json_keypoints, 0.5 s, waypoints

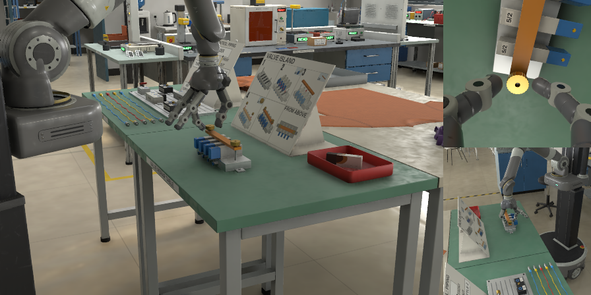R 661 146 894, 0 0 -100, -98 20 0, 35, tips 0 -30 176, 30 125 157, 0 29 178, -30 125 157. Camera -409 -1048 1289, 65 70 -29, 73 -69 -1
{"arm": {"points": [661.0, 146.5, 1014.3, 688.3, 140.9, 894.4, 634.0, 151.9, 894.3], "thumb": [0.0, -30.1, 175.9], "index": [30.3, 124.8, 156.9], "middle": [0.0, 28.6, 178.5], "ring": [-30.3, 124.9, 156.6]}}

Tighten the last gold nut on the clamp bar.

{"arm": {"points": [661.0, 146.6, 1014.1, 675.8, 147.0, 894.2, 646.6, 146.1, 894.1], "thumb": [0.0, -21.0, 174.2], "index": [30.3, 119.8, 160.9], "middle": [0.0, 13.1, 174.7], "ring": [-30.3, 119.9, 161.1]}}
